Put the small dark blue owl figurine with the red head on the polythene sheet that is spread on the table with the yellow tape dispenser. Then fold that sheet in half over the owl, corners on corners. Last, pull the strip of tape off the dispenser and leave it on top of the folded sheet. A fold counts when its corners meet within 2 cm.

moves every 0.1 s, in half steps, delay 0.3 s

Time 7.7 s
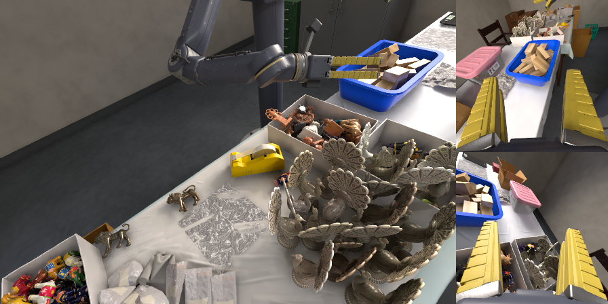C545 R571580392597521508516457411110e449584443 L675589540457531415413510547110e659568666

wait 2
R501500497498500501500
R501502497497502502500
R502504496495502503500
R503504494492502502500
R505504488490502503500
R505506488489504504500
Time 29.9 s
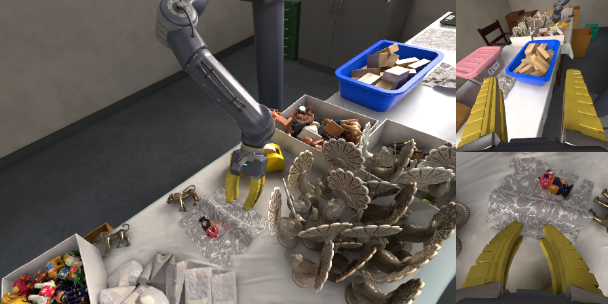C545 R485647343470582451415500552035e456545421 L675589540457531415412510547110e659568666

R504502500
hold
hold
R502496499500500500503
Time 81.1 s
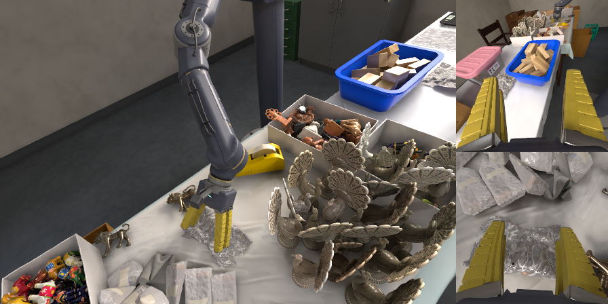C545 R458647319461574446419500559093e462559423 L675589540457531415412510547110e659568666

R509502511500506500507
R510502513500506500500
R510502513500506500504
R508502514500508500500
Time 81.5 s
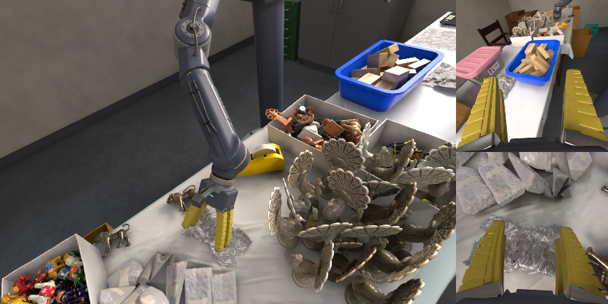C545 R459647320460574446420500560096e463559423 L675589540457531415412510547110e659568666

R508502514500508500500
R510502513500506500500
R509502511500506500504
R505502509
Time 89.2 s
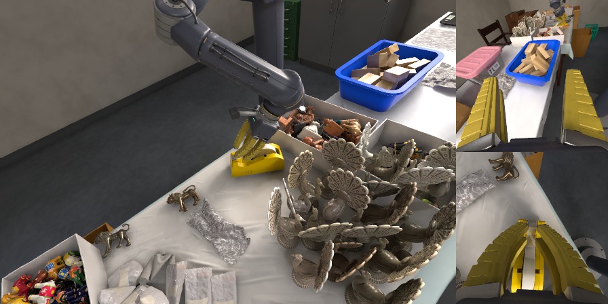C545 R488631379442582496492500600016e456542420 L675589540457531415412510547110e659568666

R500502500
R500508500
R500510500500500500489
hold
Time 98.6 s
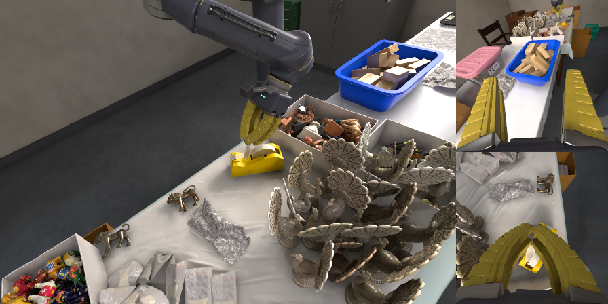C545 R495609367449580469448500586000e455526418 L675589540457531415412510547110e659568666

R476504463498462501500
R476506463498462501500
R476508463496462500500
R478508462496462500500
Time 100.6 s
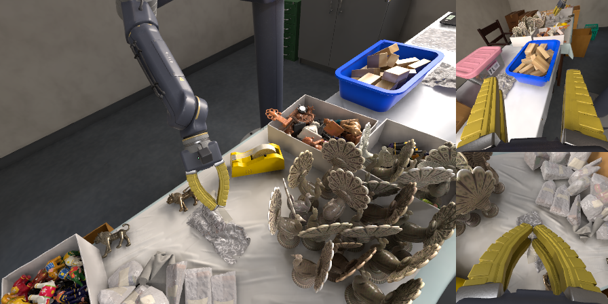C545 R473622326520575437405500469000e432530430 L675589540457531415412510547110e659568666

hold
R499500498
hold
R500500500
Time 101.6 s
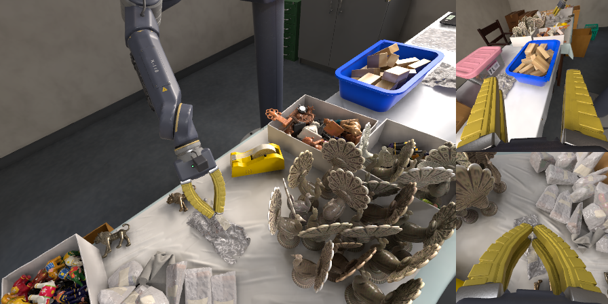C545 R471623323526574439408500460000e435533429 L675589540457531415412510547110e659568666

R516542484498484501500
R510538489498488501500
R504530500
R498524508
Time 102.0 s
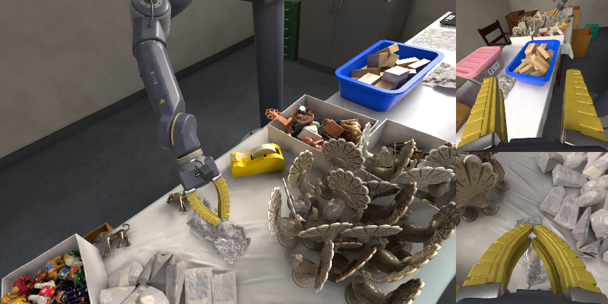C545 R474629320532575442412500453000e440542427 L675589540457531415412510547110e659568666

R493516511
R493512511
R496508509
R497506506
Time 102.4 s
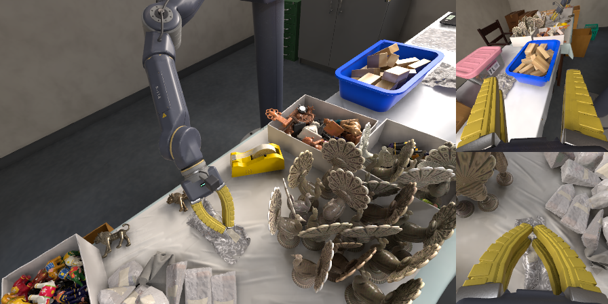C545 R475636319535574443415500448000e444549427 L675589540457531415413510547110e659568666

hold
hold
hold
hold
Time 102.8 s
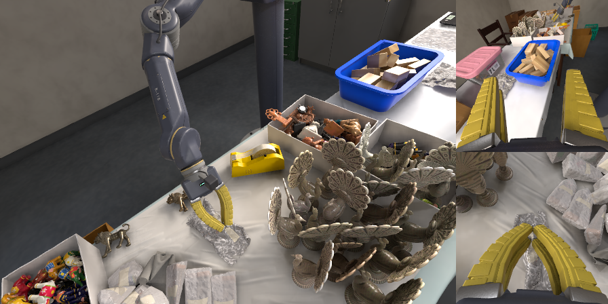C545 R474638321535574443415500448000e442549428 L675589540457531415412510547110e659568666

hold
hold
hold
hold
R500500500500500500528
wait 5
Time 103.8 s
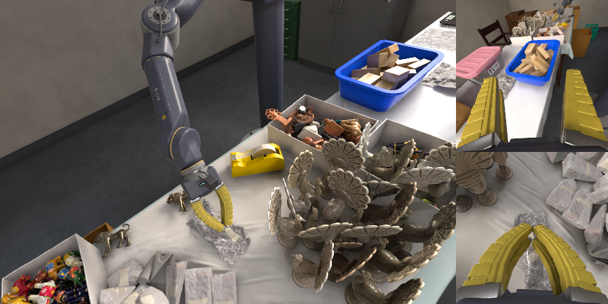C545 R474638321535574443415500448004e442549428 L675589540457531415412510547110e659568666

hold
hold
R499500498500504500500
R501500497500510500500
R501500495499516503500
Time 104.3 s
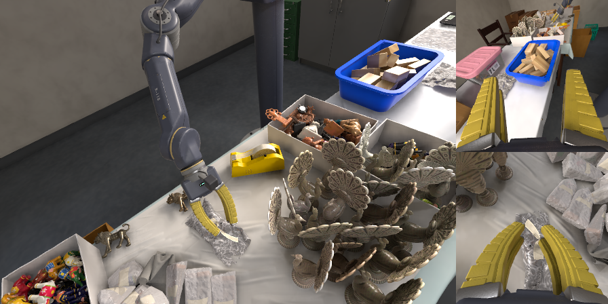C545 R474638321535574443415500448029e442549428 L675589540457531415412510547110e659568666

R501500495499520505500
R501498495498522504500
R501498495499518503500
R500500496501512502500
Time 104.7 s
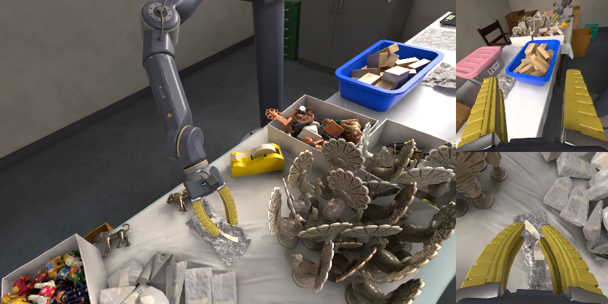C545 R474638320528575440410498456029e443547427 L675589540457531415412510547110e659568666

R498500497501510502500e522480487
R496500498499510503500e521482488
R498500497499510503500e522484487
R503502498501508502500e518490492
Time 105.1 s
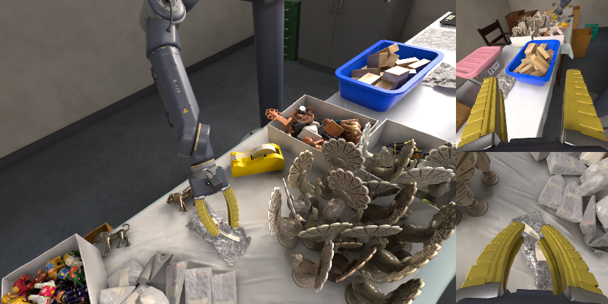C545 R474638319520575436406496466029e448539423 L675589540457531415413510547110e659568666

R504502500501510502500e503502498
R499502498499510503500
R497500495499516505500
R498500489498524508500e500524504
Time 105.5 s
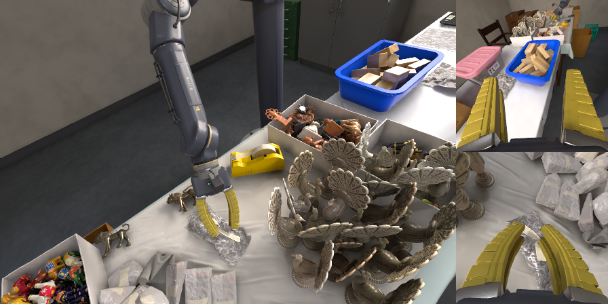C545 R475638319515575436404495472029e452536420 L675589540457531415412510547110e659568666

R502500487498532513500e519524496
R500502488497534515500
R502500487497534515500
R500502488500532516500
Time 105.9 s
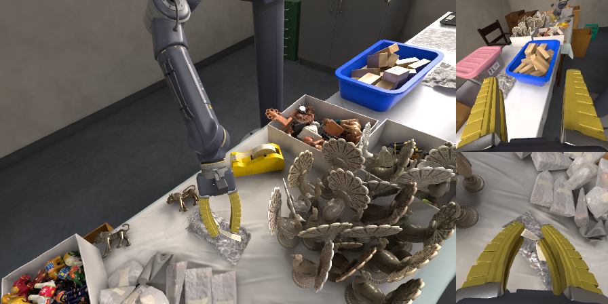C545 R474638318502575434401490486029e451540421 L675589540457531415412510547110e659568666

R501504490499528514500
R503502494499520510500
R501500497500512507500
R499500498
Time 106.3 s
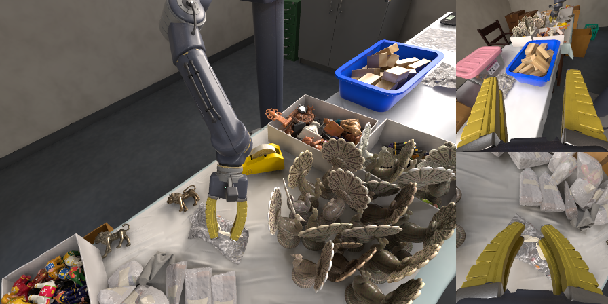C545 R474638315478573436403479510029e461543419 L675589540457531415413510547110e659568666

R502500499500502500497
R500500500
hold
hold
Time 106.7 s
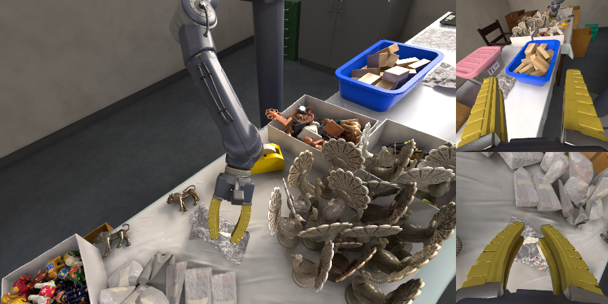C545 R475638314470572437405476518029e468545417 L675589540457531415413510547110e659568666

hold
hold
hold
R498504501501500502500
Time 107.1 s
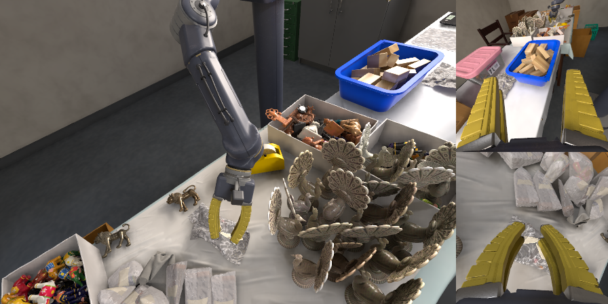C545 R475638314470572437405476518027e468545417 L675589540457531415412510547110e659568666

R497506499501502506500
R499512498502504511500
R501516497503504512500
R499518498503506512500
R499518498503506512500
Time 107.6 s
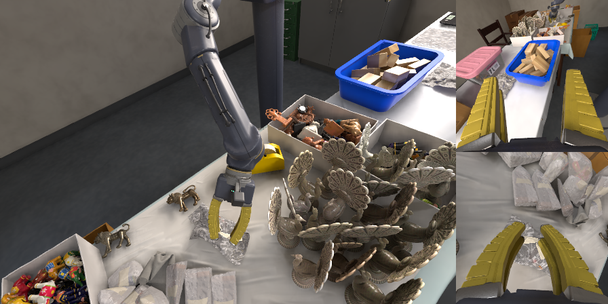C545 R474639314467571438406473519027e469546417 L675589540457531415412510547110e659568666

R499516498
R500512500
R498508501
R500506500
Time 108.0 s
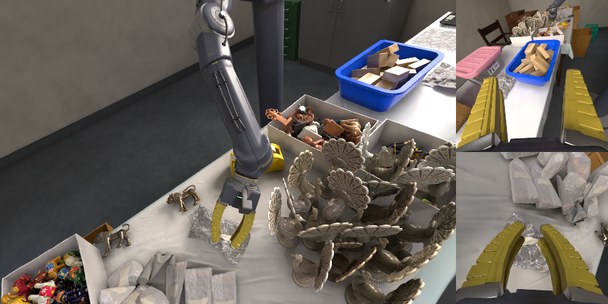C545 R474643314459570441409465522027e478552417 L675589540457531415412510547110e659568666

hold
hold
hold
hold
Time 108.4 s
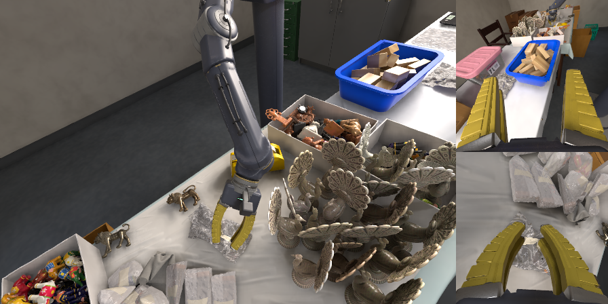C545 R474644314459569441409465522027e480554417 L675589540457531415412510547110e659568666

hold
R498504501501500502506
hold
R500504500
hold
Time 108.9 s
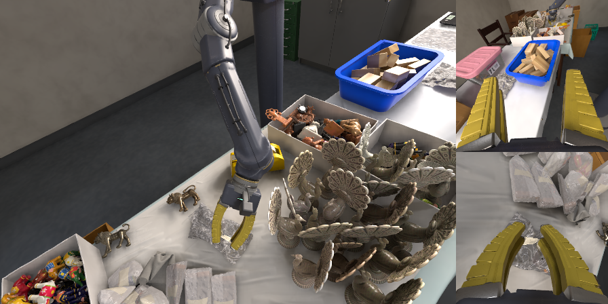C545 R474644314459569441409465522027e480554417 L675589540457531415412510547110e659568666

R502506499500500500505
R498504501
R498504501500500500505
R497504502
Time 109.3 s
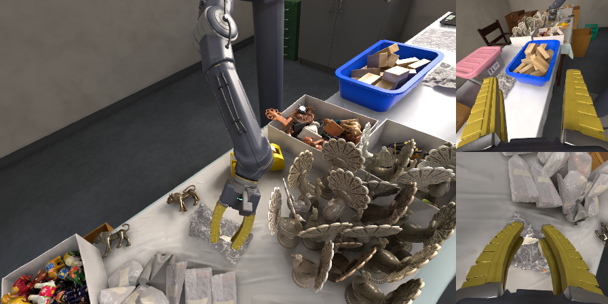C545 R473644314458569441409464522032e480554417 L675589540457531415413510547110e659568666

R498504501500500500505
R498504501
R501504502500500500505
R498504501
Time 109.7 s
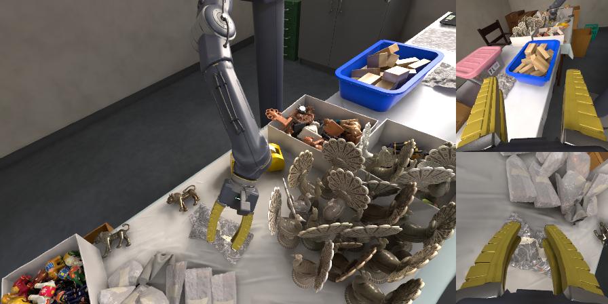C545 R472644314458570441409464522043e479553417 L675589540457531415412510547110e659568666

R498504501
R497504502
R497504502
hold
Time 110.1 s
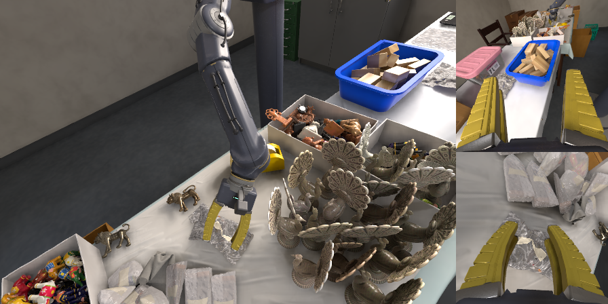C545 R471643314458570442409464522054e478553417 L675589540457531415413510547110e659568666

hold
hold
R500500500
R500498500500498500500
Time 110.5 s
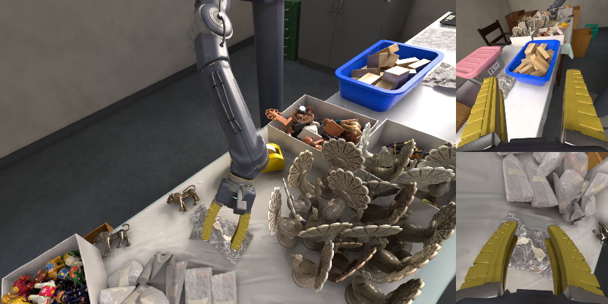C545 R471643314458570441409465522055e477552417 L675589540457531415412510547110e659568666

R500490500499498498500
R498482501498500497500
R500480500499500494500
R500482500499500494500
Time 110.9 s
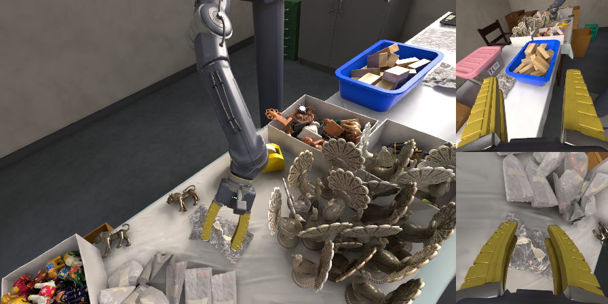C545 R471643314459570441409465522055e476552417 L675589540457531415413510547110e659568666

R500486500
R502492499
hold
hold
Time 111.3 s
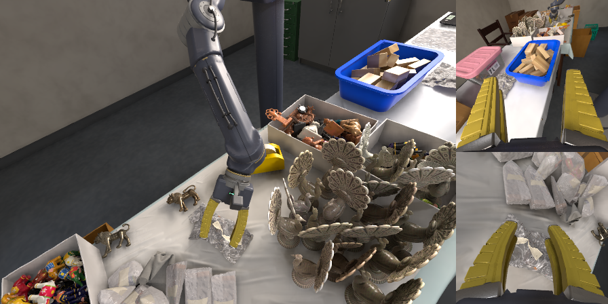C545 R470639315461570440408468522055e472548417 L675589540457531415412510547110e659568666

hold
R502492503499502494500
R504480511497506490500
R506464522495512484500
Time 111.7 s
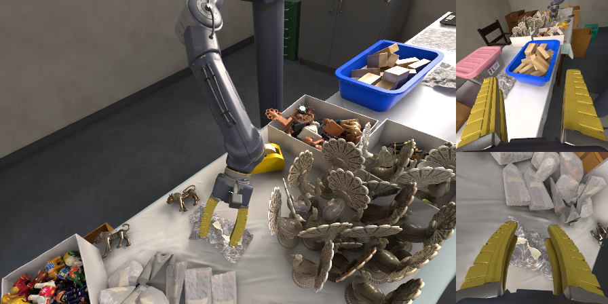C545 R471638315462570440408469522055e471547417 L675589540457531415412510547110e659568666

R510456533494516478500e440444505
R500460551494522474500e428444512
R490470569495526475504
R481484581495528480500
